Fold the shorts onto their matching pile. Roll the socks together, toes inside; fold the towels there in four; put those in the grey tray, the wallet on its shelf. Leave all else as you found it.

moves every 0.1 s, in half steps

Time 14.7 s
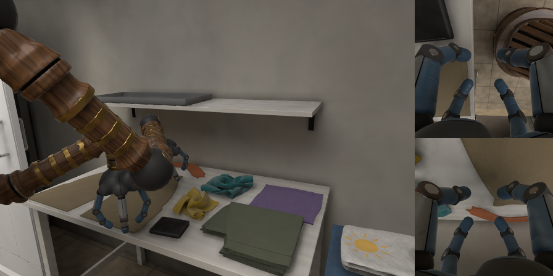C515 R460614544522587544463466586067t500456679i544500679m500543679r456500679e464560411 L433616444499600501533501405068t500544679i543500678m500457678r457500678e340577408

R489502510506506499500 L514500470499506498500
R489502506 L508498480e506500503
hold
L497500499
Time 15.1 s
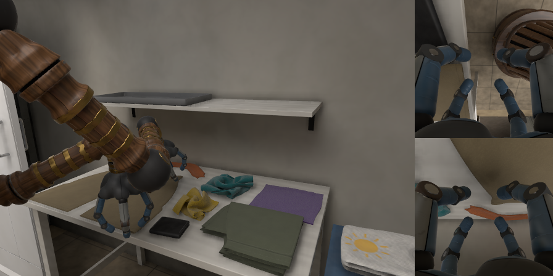C515 R459615545524586545465464587067t500456679i544500679m500543679r456500679e463561412 L436616439500600500530501405068t500544679i543500678m500457678r457500678e341576408

hold
hold
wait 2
R496496500 L496498500
hold
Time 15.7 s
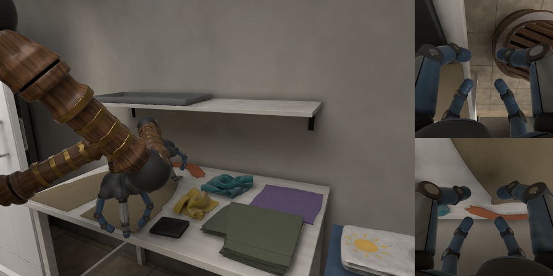C515 R459614546524586546465464586067t500456679i544500679m500543679r456500679e463561412 L436616439500600500530500405068t500544679i543500678m500457678r457500678e341577408

L495498498
hold
hold
hold
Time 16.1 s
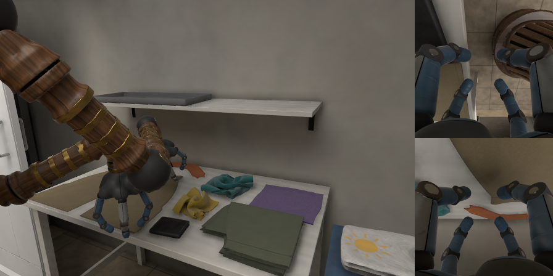C515 R458614546524586546465464586067t500456679i544500679m500543679r456500679e463561412 L435616439500600500530500405068t500544679i543500678m500457678r457500678e341577408

B506503500
B517509500
B528516500
B535520500
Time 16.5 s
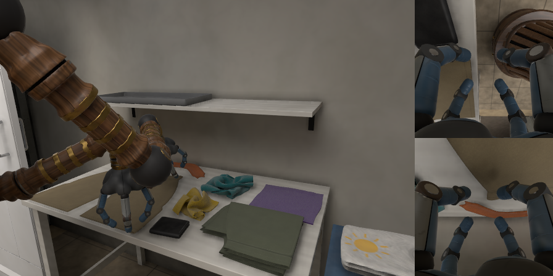C515 R458614555524586546465463586067t500456679i544500679m500543679r456500679e463561420 L435615449500600500530500405068t500544679i543500678m500457678r457500678e340577415

B538521500
B535519500
R498492492 B525514500
B513507500
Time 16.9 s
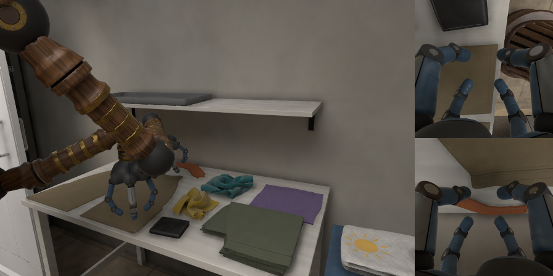C515 R458615571524586545465464587067t500456679i544500679m500543679r456500679e462561436 L434616465500600499530499405068t500544679i543500678m500457678r457500678e340577432

hold
hold
hold
L500500504
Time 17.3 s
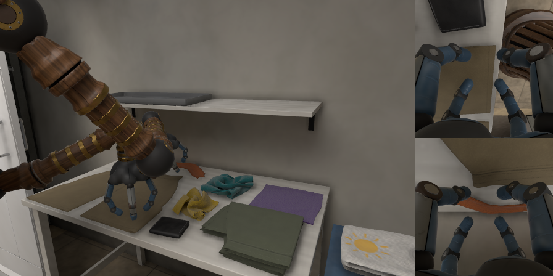C515 R458614570524586546465463586067t500456679i544500679m500543679r456500679e462561436 L435615463500600500530500405068t500544679i543500678m500457678r457500678e340577433

hold
hold
hold
hold
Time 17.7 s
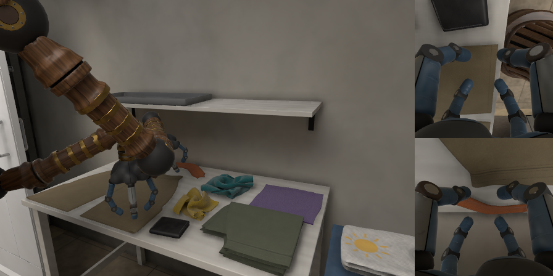C515 R458614571524586546465464586067t500456679i544500679m500543679r456500679e462561437 L435616465500600500530500405068t500544679i543500678m500457678r457500678e340577433

hold
L497500499
R497504504 L496506502
R500510509498500501500 L497512504
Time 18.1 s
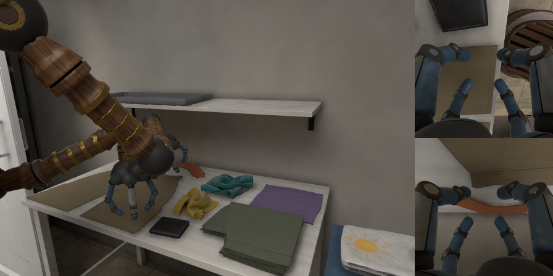C515 R458615571524586545465464587067t500456679i544500679m500543679r456500679e462561437 L435617465500600500530500405068t500544679i543500678m500457678r457500678e340577433

R500516513496500502500 L497520504
R501520515496500502500 L496526505e492506515
R499522516496500502500 L496528505e489508522
R502522517496500502500 L496528505
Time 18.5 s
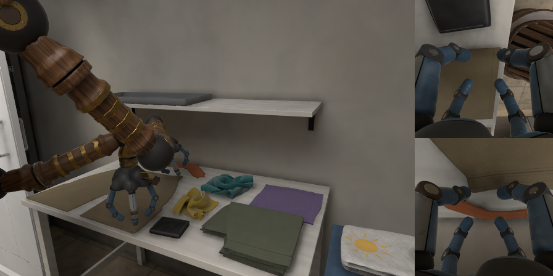C515 R458620575522588543466466588067t500456679i544500679m500543679r456500679e462559442 L434623466500600500530500405068t500544679i543500678m500457678r457500678e338578436

R501520515496500502500 L496526505
R499516512496500502500 L496522505
R497512508 L496516502
R501506506498500501500 L497510499
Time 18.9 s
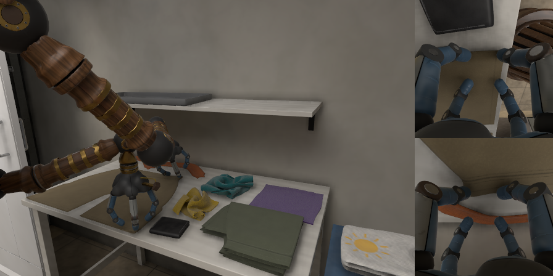C515 R459624578521589540467468589067t500456679i544500679m500543679r456500679e461557446 L434627467500600500530500405068t500544679i543500678m500457678r457500678e336579437

R499502503 L497504499
hold
hold
hold
L497500499
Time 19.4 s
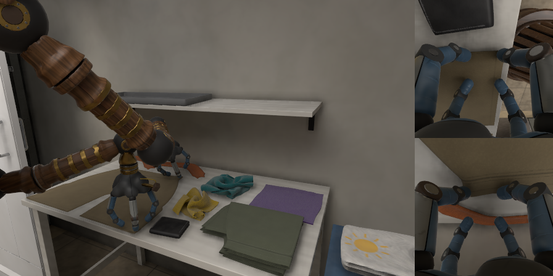C515 R459624578521589540467468589067t500456679i544500679m500543679r456500679e461556447 L434628467500600500530500405068t500544679i543500678m500457678r457500678e336579437

R498500501 L497502499
L497504499
R498500501 L497504499
L497504499
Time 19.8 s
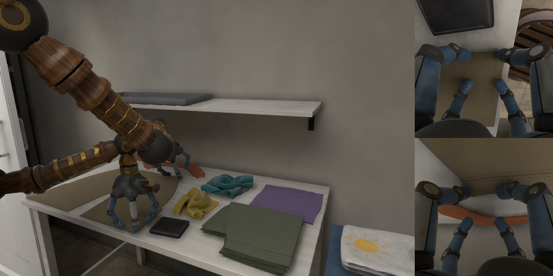C515 R459625578521589540467468589067t500456679i544500679m500543679r456500679e460556447 L434629467500600500530500405068t500544679i543500678m500457678r457500678e336579438

R499500498 L497506499
R499500498 L497506499
R497500499 L498504501
R498500501 L498504501
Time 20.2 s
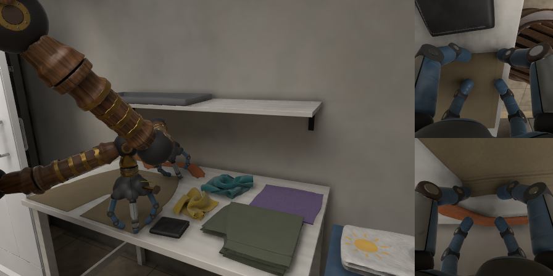C515 R459625578521589540467468589067t500456679i544500679m500543679r456500679e460556447 L434630467500600500530500405068t500544679i543500678m500457678r457500678e336579438

R498502501 L497506499
R498502501 L497506499
R498502501 L497506499m500499501r499500501
R498502501
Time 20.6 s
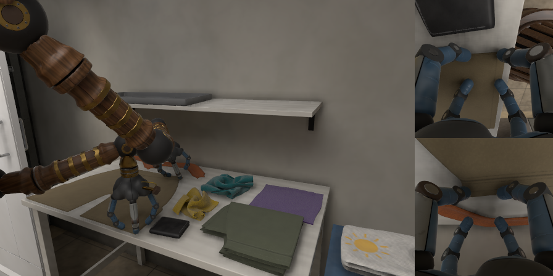C515 R459626579521589540467468589067t500456679i544500679m500543679r456500679e460556448 L434630467500600500530500405068t500544679i543500678m500457678r457500678e336579438

R498500501
Li501500501
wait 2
Lm500498501r499500501
R498500501
R498502501 Lr498500501
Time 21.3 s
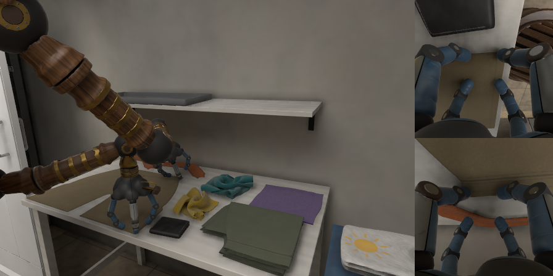C515 R459627579521589540467468589067t500456679i543500679m500543679r456500679e460556448 L434630467500600500530500405068t500544679i543500679m500457679r457500678e336579438

R498502501 L497504499r498500502
hold
Li501500500m500498501
R500502500 L497506499i501500500
Lm500498501
hold
Rt500499500 Li501500500r497500501
hold
Lr497501501
hold
R497502499t500504500i495500500m500495500r505500500 Lt500495500i495500500m500505500r505501500
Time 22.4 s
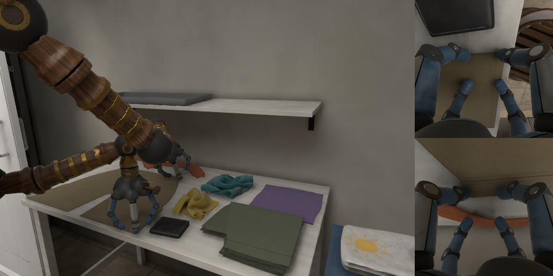C515 R460627579521589540467468589067t500457679i543500679m500543679r457500679e460556448 L434630467499600500530501405068t500544679i544500679m500456679r457500679e336579438

hold
R496504497t500504500i495500500m500495500r505500500 Lt500495500i495500500m500505500r505500500
R498504496t500504500i495499500m500494500r505500500 L497504499t500495500i495500500m500505500r505500500
R497504495t500504500i495499500m500495500r505500500 L497504499499502498500t500495500i495500500m500505500r505500500
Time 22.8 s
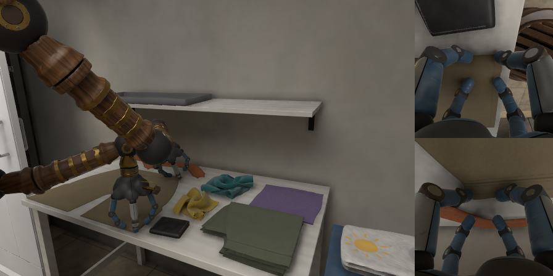C515 R459627579521589540467468589056t500462678i539501679m500538679r462500679e460556448 L434630467499600501530501405058t500538679i539500679m500460679r462500679e336579438

Rt500504501i495499500m500494500r505500500 Lt500495500i495500500m500506500r505500500
R496504497t500504501i495499500m500494500r505500500 L498506496t500495500i494500500m500506500r505500500
R498504496t500504500i495499500m500494500r505500500 Lt500495500i494500500m499501500r505500500
R497506495t500505500i495499500m500494500r505500500 Lt500495500i494500499r505500500
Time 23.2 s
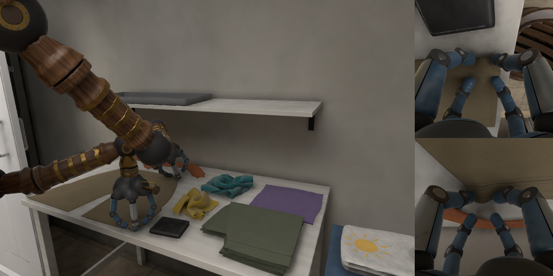C515 R459628578521589540467468589043t500468679i533501679m500530679r469500679e460557447 L434630467500600501530501404049t500530679i532499679m501462679r468500679e336579438

Rt500505500i494499500m500494500r505500500 Lt500495500i494500499r505500500
R496506497t500504500i495499500m500494500r505500500 Lt500495500i494501500r505500500
R497506495t500505500i494498500m500494500r505500500 L497504499t500495500r505500500
Ri494498500m500494500r505500500 Lt500495500i495501500r505501500
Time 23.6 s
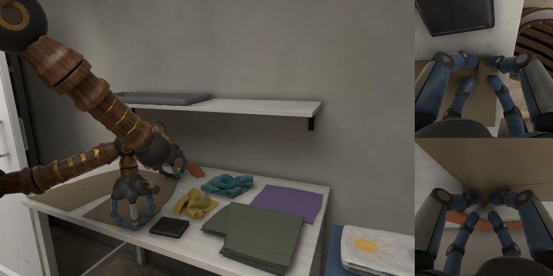C515 R458628577521589540467468589029t500474678i527502679m500523680r474500679e459558446 L434630467500600501529501404043t500524679i527500679m501462679r473499679e336579438

R498506496t500504501i495498500m500494500r505500500 Lt500495500i494500500r505501500
R496506497t500504501i494498500m500493500r506500500 Lt500495500i494500500r505501500
R495506496t500504500i494498500m500493499r506500500 L499506498t500495500i494500499r505500500
R497506495t500505500i494498500m500493499r506500500 Lt500494500i493501499r505500500
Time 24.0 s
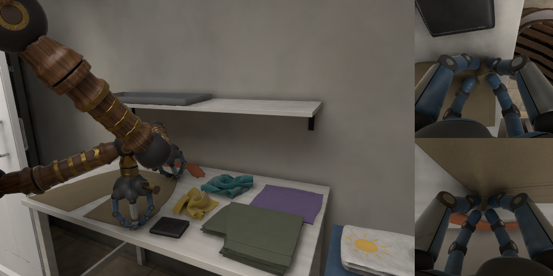C515 R458629577521589540467468589018t500479679i521502679m500516680r480500679e459558446 L434630467500600501529501404038t500519679i522499680m500462679r478500679e336579438

R498506496t500505500i494498499m500493499r506500499 L496506497t500494499i494501499r505500500
R498506496i494498500m500494500r506500500 Lt500494499i494501500r505501500
R498506496t500505500i494498499m500494499r506500499 Lt500494500i495501500r501501500
R498506496t500505500i496498499m500493500r506500499 Lt500494500i494501500
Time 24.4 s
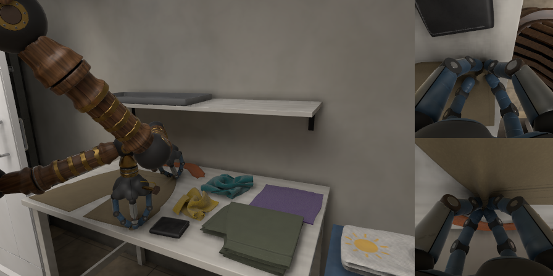C515 R458629576521589540467468589007t500484679i517503680m500511680r485500680e459559445 L434630467500600501529501404033t500514680i516499680m501461679r481499679e336579438

R498506496t500500499i499497499m500492500r507500499 L497504499t500497499i493501499
R496506497t500499500m500491499r508500499 Lt500499498i492502498
R496506497m500495498r510501500 Lt500485491i481502488m500518492r518502490
Ri498496499m499495497r510502499 L496506500t500473483i466502474m500535482r534502477
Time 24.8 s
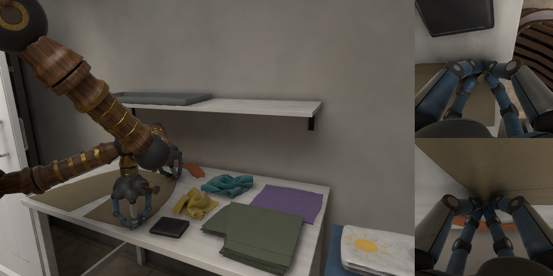C515 R457629575521589540467468589004t500485679i517504680m501509682r488498683e459559444 L434630467500600500529500404021t500510678i511495679m500470676r484498677e336579438

Rt500512493i480496489m499476487r523502485 Lt500466475i456503461m500543472r543501465
R498506496t500523485i465496476m499458472r538502468 Lt500469477i459507464m500535477r540503467
Rt500531477i455497463m499447457r546502454 Lt500471478i464507468m502531480r538504469
Rt500530478r544503458
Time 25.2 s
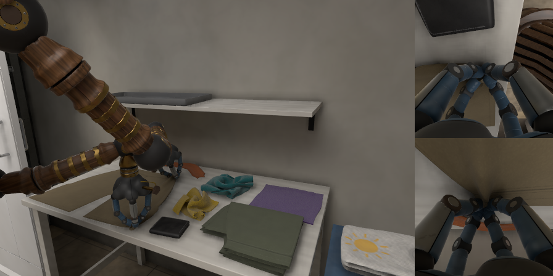C515 R457629575521589540467468589000t500486678i513503678m501506682r493497679e459559444 L434630467500600500529500404012t500507677i506493675m497476673r486496676e336579438

Rr543503460
Ri458497465 L497506499
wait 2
R496498500502500499500 L493496499
R493492499504502498500 L488484502
R490486498505502497500m499449456 L482472505
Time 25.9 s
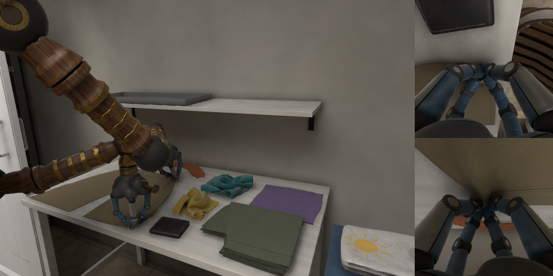C515 R457629575521589541467467588000t500486678i513503678m501506682r493497679e458560443 L433629467500600500529500404012t500507677i505493675m497476673r486496676e335579438

R486478498504500495500 L477460508
R484478499504500495500 L476458510
R484478504505500497500 L474460511500498500500
R484480504505500497500 L471462513499498498500
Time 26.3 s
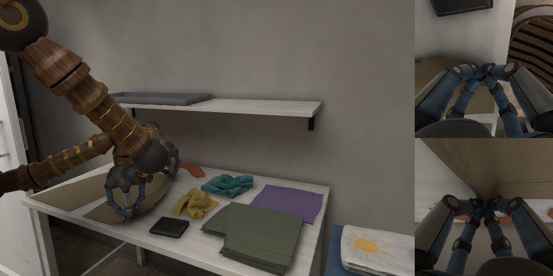C515 R454625575523587544466465587000t500486678i513503678m501506682r493497679e458561442 L429621469501600500530500404012t500507677i505494675m497476673r486496676e332580440

R483480507 L471462513498500496500
R483484507504500498500e505492509 L474468511e498498483
R483484507504500498500e509488509 L483484507500500500500e507494474
R488488502e508492507 L495496498
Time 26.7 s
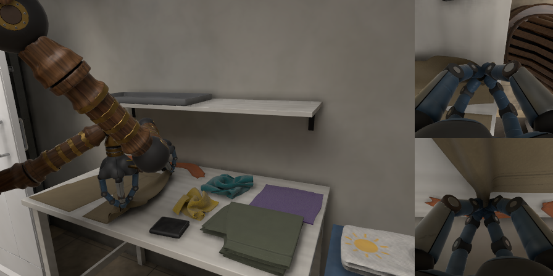C515 R451621577525585547465463586000t500486678i513503678m501506682r493497679e458560443 L423614472503600499530498405012t500507677i505494675m497476673r486496676e330581438

R493494499502500499500e503496505
hold
hold
hold
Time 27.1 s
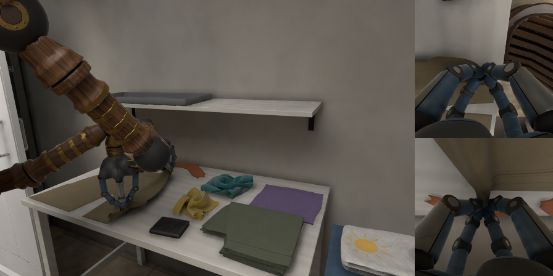C515 R450620577525584547465462586000t500486678i513503678m501506682r493497679e459560443 L424614472502600500530499405012t500507677i505494675m497476673r486496676e331581438

hold
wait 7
L496498500
R492494502 L487490505500500496500
R487490505502500499500 L478480509499500489500
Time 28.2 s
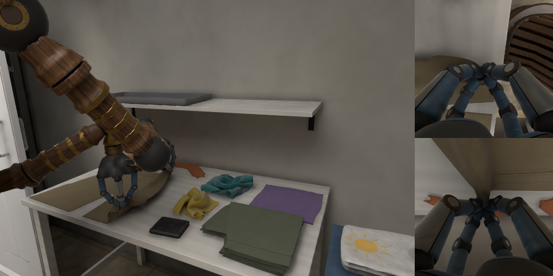C515 R450620577525584547465462586000t500486678i513503678m501506682r493497679e459560443 L423613473504600500530499405012t500507677i505494675m497476673r486496676e329581439

R480484508503500496500 L465472516497500486500
R474480511504500495500 L455466521497500481500e434518555
R471480513504500495500 L449466524496500479500e420518567
R471482513504500495500 L448470525496500479500
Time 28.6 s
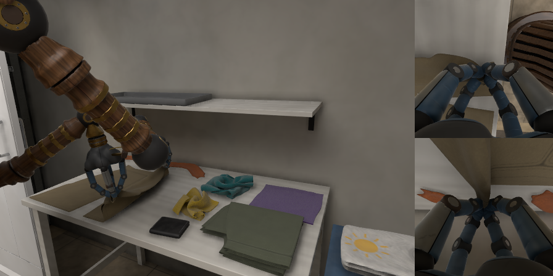C515 R445616580527583549464461585000t500486678i513503678m501506682r493497679e457559446 L415606477517598498529493405012t500507677i505494675m497476673r486496676e315585449

R472482512 L448474525495500478500
R472484512505500497500 L448476525495500478500
R472486512504500495500 L446478526495500482500
R471488513503502496500 L444482527496502484500
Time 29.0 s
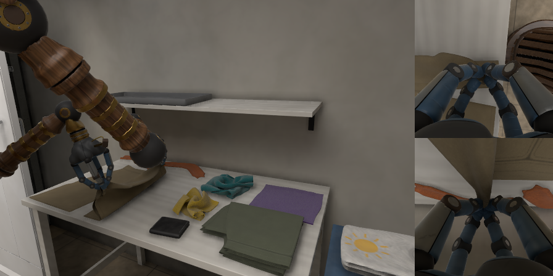C515 R439613583530580552463459584000t500486678i513503678m501506682r493497679e455559449 L404601483532595496528486405011t500507677i505494675m497476673r486496676e294585461

R471488513502502495500 L444486527494502485500
R471488513 L444488527494500488500
R472488512502500495500 L445488529494500489500
R472490512502502495500 L447488528497500490500
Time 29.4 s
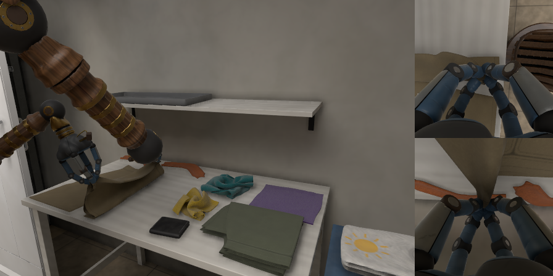C515 R432611586533579552463460584000t500486678i513503678m501506682r493497679e452557454 L390597490542590492526480405011t500507677i505494675m497477673r486496676e275582466

R472492512e489484531 L446490526497500490500
R475490513500500496500 L444494527496500488500
R472492512502500495500 L444494527494502489500e421472501
R472496512502502495500 L444496527494502489500e427472495
